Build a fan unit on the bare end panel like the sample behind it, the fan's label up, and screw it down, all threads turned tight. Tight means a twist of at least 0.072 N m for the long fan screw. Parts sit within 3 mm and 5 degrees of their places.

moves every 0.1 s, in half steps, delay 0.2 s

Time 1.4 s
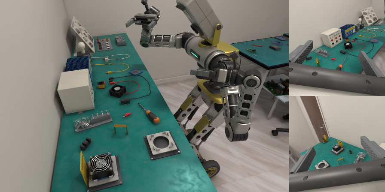C536 R490564489458507410409499542110e502616583 L550595426412507547545542579110e602664399

hold
R500494500 L500494500
R500480500e500480500 L500480500e501480498
R500464500e500464500 L500464500e500464500
R500458500e500458500 L500458500e499458502
R500464500e501464503 L500464500e498464506
R500476500e501476503 L500476500e500476506
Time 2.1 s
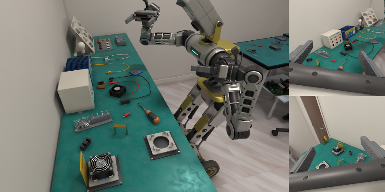C536 R490558489458507410409499542110e502611583 L550590426412507547545542579110e602659399

hold
hold
hold
hold
hold
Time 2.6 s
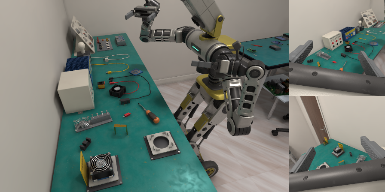C536 R490554489458507410409499542110e502606583 L550586426412507547545542579110e602654400

B499500505
R500500500 B496500513
B493500524
L503500499 B490500534
R501500498 B488499543
B485499551
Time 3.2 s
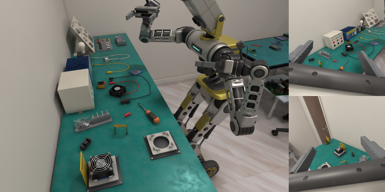C536 R492554485461507408408499539110e501606580 L554586424410507543542542580110e608654400

L502500501 B483499559
B481499566
R503500499 B480499571
B478499575
B477498578
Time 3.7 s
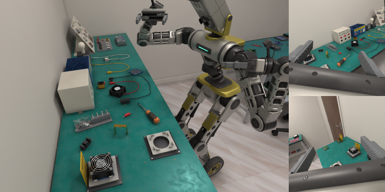C536 R507554467481507402402499519110e496606562 L580586420403507524525542587110e637654407

B477498580
B477498580
L500500500 B478498579
B478498577
B479499573
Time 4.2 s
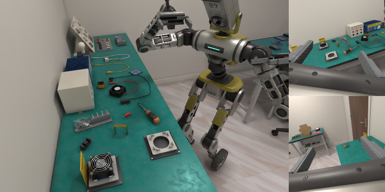C536 R535554446510507401401499490110e497606534 L619586423400507495498542591110e677654428

B481499567
B483499561
B485499554
L498500499 B487500545
R498500499 B490500536
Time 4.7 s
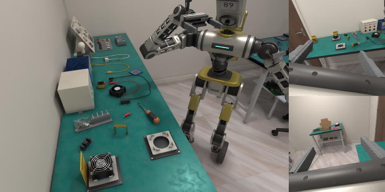C536 R564554436536507407407499464110e504606510 L651586436405507469474542587110e705654455

B492500527
B495500517
R497500501 L498500499 B499500507
B505500503
B513500504
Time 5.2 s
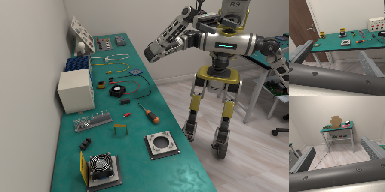C536 R578554434548507412412499452110e510606500 L665586445410507457464542583110e716654471

L499500497 B522500509
B531500513
B539500517
B547501519
B553501522
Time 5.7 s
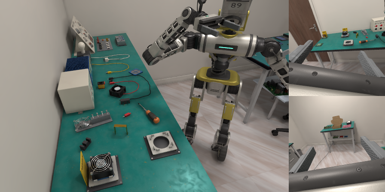C536 R577554425550507414413499450110e507606489 L663586438411507455461542582110e715654465

B558501524
B563502526
L500500500 B567502528
B569502529
B569502529
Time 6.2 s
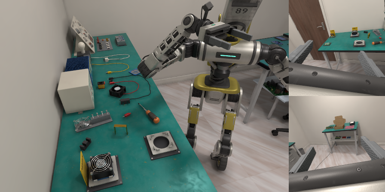C536 R576554394557507418418499443110e501606451 L661586414415507447455542578110e710654445

B568502528
B567502528
B564501527
B560501525
B555501523
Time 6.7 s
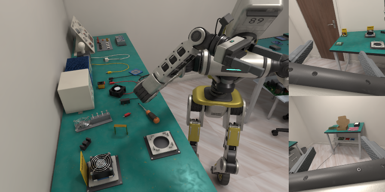C536 R579554357565507424424499435110e498606403 L661586386421507439447542574110e706654420

B549501520
B542501517
B534501514
B525500511
B516500507
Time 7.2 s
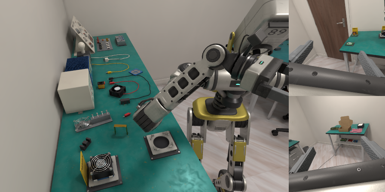C536 R584554323572507431430499428110e499606366 L663586359427507432441542569110e705654400

B508500503
hold
hold
hold
hold
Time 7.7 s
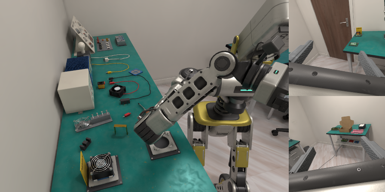C536 R586554315573507432432499427110e500606356 L664586352428507430439542567110e705654394

hold
B500500499
B500500494
B499500485
B499500476
B499500467
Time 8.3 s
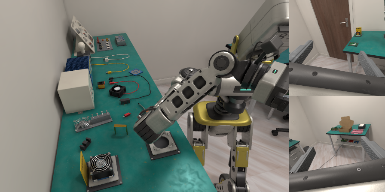C536 R585554315573507432432499427110e499606357 L664586352428507431439542567110e705654394

L498500499 B498500459
R498500499 B498500452
B498500445
B497500438
B497500433
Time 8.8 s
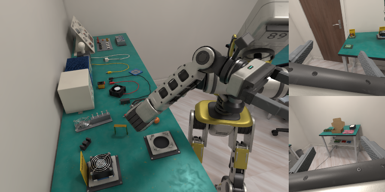C536 R571554319563507423423499437110e491606371 L653586345419507441449542575110e700654381

R499500502 B497500428
B497501424
L498500499 B496501421
B496500419
R499500502 L500500500 B496500418
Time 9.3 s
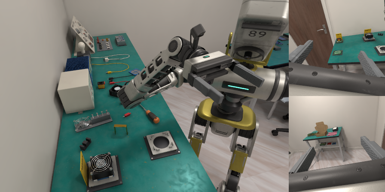C536 R545554331541507409409499459110e481606403 L632586336407507464470542586110e686654358

B497500418
B497500420
B497500422
B496500424
B496500427
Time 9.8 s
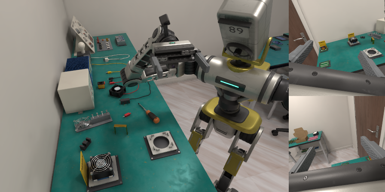C536 R519554355511507401401499489110e481606442 L603586332400507494497542591110e662654337

B497500432
B498501438
R501500498 B498501444
B498500451
B498500459
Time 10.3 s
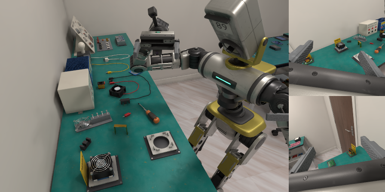C536 R504554380485507401401499515110e490606474 L579586336402507520522542588110e637654325

L502500501 B498500467
R501500498 L503500499 B499500475
R501500498 B499500484
R499500497 L501500498 B500500493
hold
